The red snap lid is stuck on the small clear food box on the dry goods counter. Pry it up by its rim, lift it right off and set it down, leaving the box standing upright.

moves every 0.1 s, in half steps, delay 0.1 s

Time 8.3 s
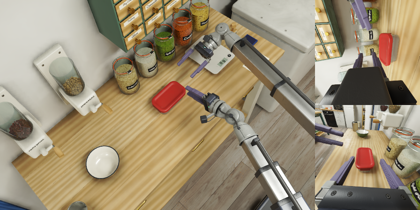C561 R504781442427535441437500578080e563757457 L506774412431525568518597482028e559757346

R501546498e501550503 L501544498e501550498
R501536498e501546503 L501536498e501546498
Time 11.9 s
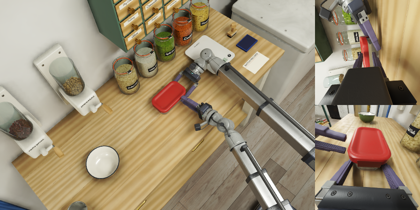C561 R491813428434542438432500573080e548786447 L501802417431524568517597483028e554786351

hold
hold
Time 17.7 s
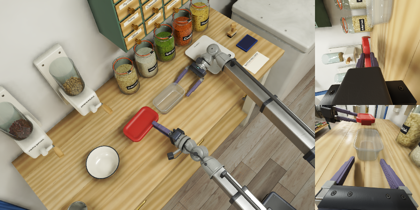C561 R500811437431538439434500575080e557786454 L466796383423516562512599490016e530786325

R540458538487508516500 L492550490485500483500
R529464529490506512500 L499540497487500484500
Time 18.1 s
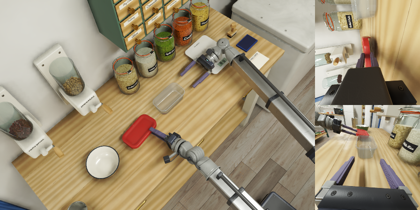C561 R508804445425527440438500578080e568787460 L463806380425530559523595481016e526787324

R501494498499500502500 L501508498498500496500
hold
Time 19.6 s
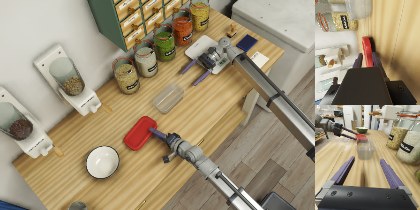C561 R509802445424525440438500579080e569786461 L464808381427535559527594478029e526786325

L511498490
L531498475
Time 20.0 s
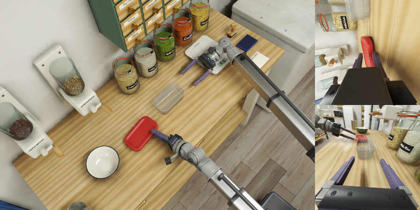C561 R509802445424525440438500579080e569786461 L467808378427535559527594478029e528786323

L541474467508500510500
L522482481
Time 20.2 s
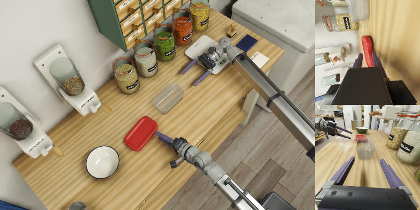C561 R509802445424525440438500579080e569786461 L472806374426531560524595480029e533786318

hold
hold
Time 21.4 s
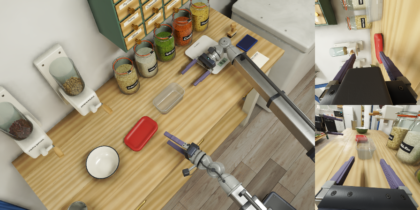C561 R509802445424525440438500579080e569786461 L481794366423512562509599493080e545786308

hold
hold
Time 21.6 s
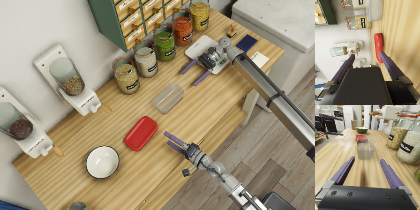C561 R509802445424525440438500579080e569786461 L481794366423511562509599493080e545786308

hold
hold
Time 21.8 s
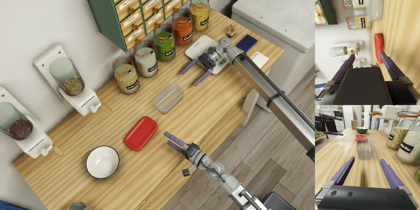C561 R509802445424525440438500579080e569786461 L481794366423511562509599493080e545786308

hold
hold
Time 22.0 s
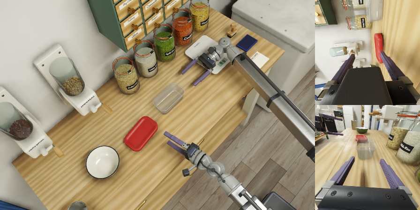C561 R509802445424525440438500579080e569786461 L481794366423511562509599493080e545786308

hold
hold
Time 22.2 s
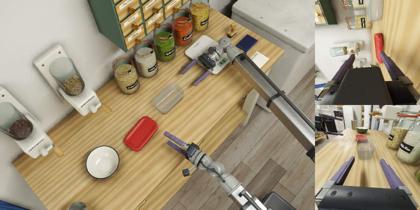C561 R509802445424525440438500579080e569786461 L481794366423511562509599493080e545786308

done
